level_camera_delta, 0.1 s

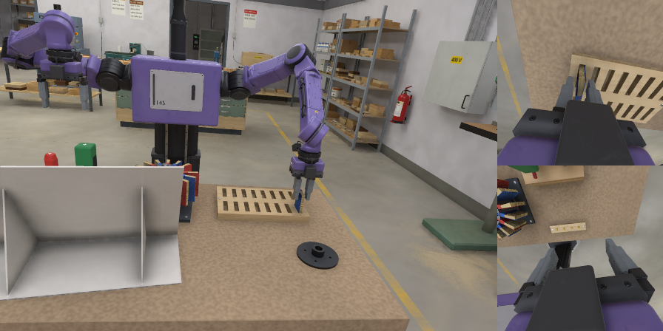R -522 226 952, 0 100 0, -98 0 -19, 94. L 215 436 922, 0 100 1, -99 0 -11, 27. Base. Camera 515, 4 36 93, 99 -10 0

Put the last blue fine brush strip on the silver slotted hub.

R500500500 L500500500500500500473 B500500500
